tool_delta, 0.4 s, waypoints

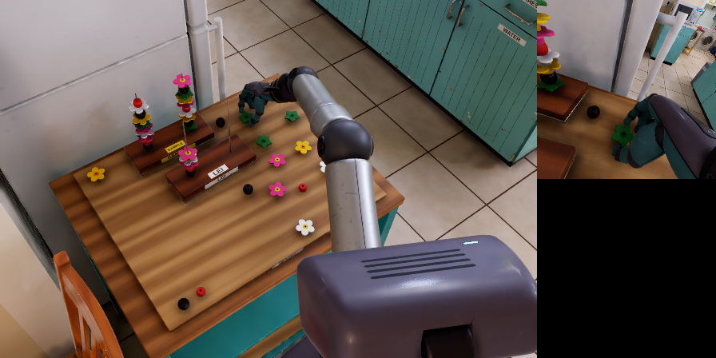R -34 1108 1020, -34 93 -16, -50 -4 87, 25, tips 15 18 125, 15 72 125, 7 44 74, -10 41 66, -21 39 59. Base. Camera 1141, 2 81 59, 100 -2 0

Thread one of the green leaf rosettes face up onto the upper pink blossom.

R517499487500500500484t500509499i501492499m500500497r500500497l501501496
